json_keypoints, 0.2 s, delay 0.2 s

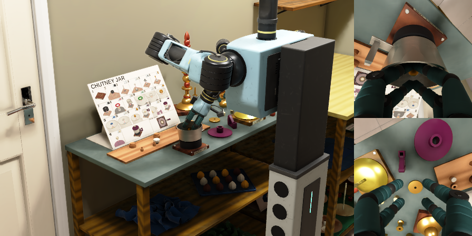R 451 -281 130, 0 1 -100, 38 92 1, 30, tips 18 -23 131, 19 23 131, -19 23 131, -19 -23 132. L 387 5 94, 41 28 -87, -57 82 0, 0, tips 20 7 127, 19 -7 128, -19 -4 130, -19 5 130. Base. Camera -919 1446 887, 64 -67 -36, -73 -69 -1
{"right": {"points": [450.7, -281.6, 249.9, 441.3, -304.0, 129.7, 460.4, -257.9, 130.0], "thumb": [18.2, -23.2, 131.4], "index": [18.6, 22.9, 131.5], "middle": [-18.6, 22.9, 131.1], "ring": [-18.6, -22.9, 131.5]}, "left": {"points": [338.5, -28.5, 198.1, 381.5, 13.5, 93.7, 393.0, -2.9, 93.8], "thumb": [20.2, 7.5, 127.1], "index": [18.6, -7.4, 128.2], "middle": [-18.6, -4.4, 130.1], "ring": [-18.6, 4.5, 130.0]}, "base": [0.0, 0.0, 0.000]}

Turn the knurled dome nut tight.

{"right": {"points": [451.4, -281.1, 249.7, 441.9, -303.7, 129.6, 460.9, -257.5, 129.9], "thumb": [18.2, -23.3, 131.4], "index": [18.6, 23.0, 131.4], "middle": [-18.6, 23.0, 131.0]}, "left": {"points": [339.7, -28.2, 197.6, 382.6, 13.9, 93.2, 394.1, -2.5, 93.3], "thumb": [18.2, -14.4, 113.5], "index": [18.6, 27.5, 100.2], "middle": [-18.6, 33.9, 93.9], "ring": [-18.6, -33.9, 94.2]}, "base": [0.1, 0.0, 0.000]}
